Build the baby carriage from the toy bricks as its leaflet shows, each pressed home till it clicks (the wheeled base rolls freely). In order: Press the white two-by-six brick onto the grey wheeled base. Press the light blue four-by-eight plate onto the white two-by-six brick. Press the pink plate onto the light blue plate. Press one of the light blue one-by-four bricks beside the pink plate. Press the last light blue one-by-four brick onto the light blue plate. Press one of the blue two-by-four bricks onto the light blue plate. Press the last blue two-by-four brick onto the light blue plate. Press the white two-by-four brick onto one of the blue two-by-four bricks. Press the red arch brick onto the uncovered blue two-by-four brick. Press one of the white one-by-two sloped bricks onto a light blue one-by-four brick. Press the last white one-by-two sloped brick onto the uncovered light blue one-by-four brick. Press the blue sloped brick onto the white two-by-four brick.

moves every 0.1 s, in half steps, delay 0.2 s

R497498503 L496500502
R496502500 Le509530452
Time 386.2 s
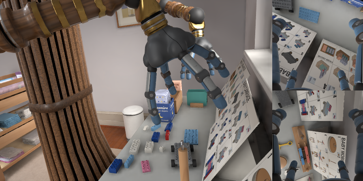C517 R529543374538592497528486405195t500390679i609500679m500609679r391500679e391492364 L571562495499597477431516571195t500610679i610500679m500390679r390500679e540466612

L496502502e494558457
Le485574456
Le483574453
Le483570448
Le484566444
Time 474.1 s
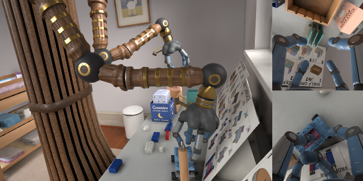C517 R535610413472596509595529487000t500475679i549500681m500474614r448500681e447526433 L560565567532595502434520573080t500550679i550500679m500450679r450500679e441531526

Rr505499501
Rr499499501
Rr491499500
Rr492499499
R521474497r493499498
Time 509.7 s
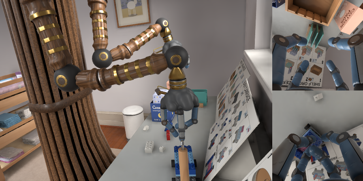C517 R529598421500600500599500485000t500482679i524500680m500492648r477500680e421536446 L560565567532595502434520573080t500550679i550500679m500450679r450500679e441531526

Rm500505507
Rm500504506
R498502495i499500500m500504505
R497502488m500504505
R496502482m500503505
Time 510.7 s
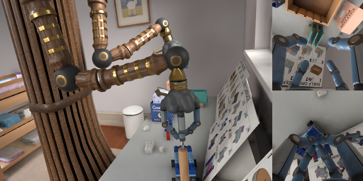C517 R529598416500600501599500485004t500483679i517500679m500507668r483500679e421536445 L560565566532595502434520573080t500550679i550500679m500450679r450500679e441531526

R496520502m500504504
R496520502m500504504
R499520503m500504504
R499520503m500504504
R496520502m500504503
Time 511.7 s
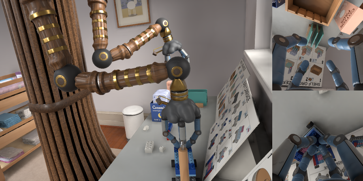C517 R529607415500600500599500485014t500483679i517500679m500517678r483500679e421536445 L560565567532595502434520573080t500550679i550500679m500450679r450500679e441531526

R497530503t500496502m502506503
R497524503t500494503i502501502m502509505
Rt500492504i504501503m503512506
R495522502t500490505m504514506
R495508502t500489506i505502504m504517507
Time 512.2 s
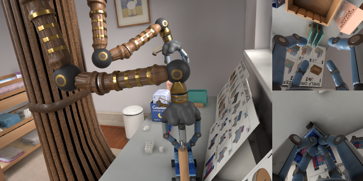C517 R529608415500600500599500485009t500485677i516500678m499514677r483500679e422536444 L560565567532595502434520573080t500550679i550500679m500450679r450500679e442531526

R495494502
R496494502t500499500i501500500m498503501
Rm497500500
Rt500504496m495497499
Rt500501499m498498499
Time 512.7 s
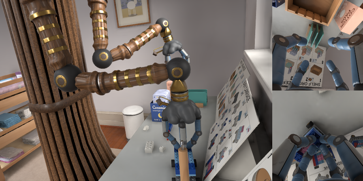C517 R529607415500600501599500485019t500481680i518501680m501519680r483500679e421536445 L560565566531595502434520573080t500550679i550500679m500450679r450500679e442531526

R495500504t500497501i503500500m502502500r497500500
R487490510498500496500t500490502i509500500m503509500r492500500
R478482519498500490500t500486501i514500500m502514500r486500500
R466488531495500478500t500486500i514500500m500515500r485500500
R456500539492502468500i510500500
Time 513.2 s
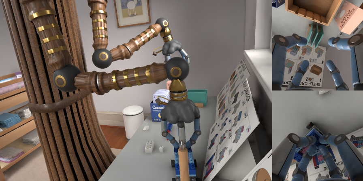C517 R527605417502600500599498485026t500477679i522500679m500522679r478500679e416537447 L560565566531595502434520573080t500550679i550500679m500450679r450500679e441531526

R444508551493502466500
R432510563495502469500m500502500
R422514574498502477500
R416518581504504489500
R414520582508504499500
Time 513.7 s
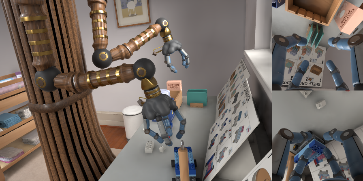C517 R514604430528596495595472484050t500465679i535500679m500535679r465500679e384537466 L560565567532595502434520573080t500550679i550500679m500450679r450500679e442531526

R423518572509502500500e479492521
R436514562506502499500
R452510545504502498500
R466508531
R483504516
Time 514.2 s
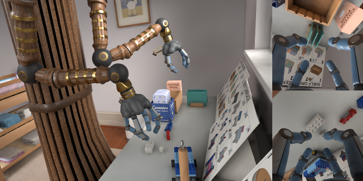C517 R495607449530595500593470480050t500465679i535500679m500535679r465500679e365530478 L560565567532595502434520573080t500550679i550500679m500450679r450500679e442531526

hold
hold
hold
Rt500502500i509500500m500497500r491500500
hold
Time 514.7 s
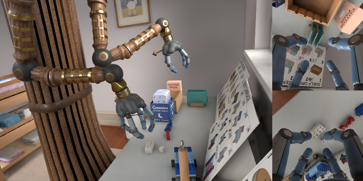C517 R492607451531595500593470479050t500465679i535500679m500535679r465500679e363529479 L560565566532595502434520573080t500550679i550500679m500450679r450500679e442531526

Rt500502500i510500500r490500500
Ri506500500r494500500
Ri504500500
hold
hold
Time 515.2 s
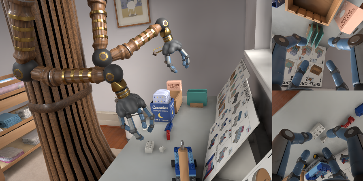C517 R492607451530595500593470479045t500468679i546500679m500532679r454500679e363529479 L560565567532595502434520573080t500550679i550500679m500450679r450500679e442531526

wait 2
R505514502501500513500
R517528503500500524500
R524538500500500530500
R524544500501498532500
R520548500500498529500
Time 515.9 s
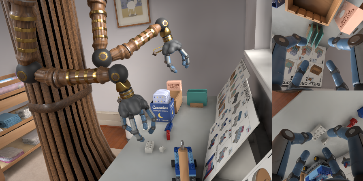C517 R494611452519598500596481479045t500468679i547500679m500532679r453500679e375534473 L560565567532595502434520573080t500550679i550500679m500450679r450500679e442531526

R512548501501500522500
R503542503500500511500
R499534503
R497524503
R496514502
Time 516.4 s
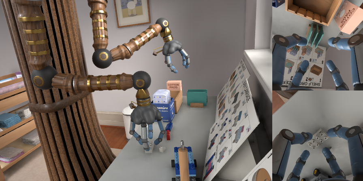C517 R498623451500600500598500480045t500468679i547500679m500532679r453500679e389537465 L560565567532595502434520573080t500550679i550500679m500450679r450500679e442531526

R498508501
hold
hold
hold
Rt500505500i495500500m500496500r505500500
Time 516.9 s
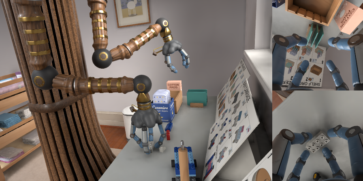C517 R498625451500600500598500480045t500468679i547500679m500532679r453500679e389537465 L560565567532595502434520573080t500550679i550500679m500450679r450500679e442531526

R497502503
Rt500505500i495500500m500495500r505500500
Rt500505500i495500500m500495500r505500500
Rt500505500i495500500m500495500r505500500
Rt500505500i495500500m500495500r505500500
Rt500500499i500499500m500495500r499500500
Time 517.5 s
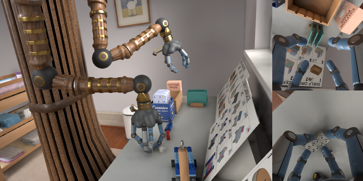C517 R498625451500600500598500480032t500475679i541500679m500526679r459500679e389537465 L560565567532595502434520573080t500550679i550500679m500450679r450500679e442531526

Rt500506497i491500497m500492496r509500497
Rt500518490i475500489m500477486r525500489
Rt500528483i461500479m500465475r539500479
Rt500529481i458500475m500461471r542500475
Ri459499476m500462472r541499476
